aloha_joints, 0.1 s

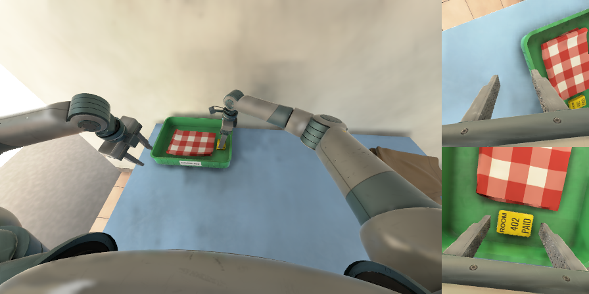R joints 71 10 -83 73 76 -77 -29, 661 53 59, 0 20 -98, 100 1 0, 92. L joints 69 72 -70 143 74 -91 147, 431 337 201, 21 0 -98, 96 -20 21, 60. Torso joints 761. Base. Head 5 52. Camera 130 9 679, 61 5 -79, 9 -100 0
[1.196, 1.258, -1.215, 2.495, 1.296, -1.585, 2.573, 0.47, 1.232, 0.181, -1.445, 1.283, 1.333, -1.352, -0.509, 0.72, 0.761, 0.000, 0.000, 0.000, 0.089, 0.909]

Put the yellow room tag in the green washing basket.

[1.198, 1.258, -1.214, 2.496, 1.298, -1.587, 2.573, 0.47, 1.281, 0.203, -1.440, 1.337, 1.373, -1.389, -0.477, 0.72, 0.761, 0.000, 0.000, 0.000, 0.089, 0.909]
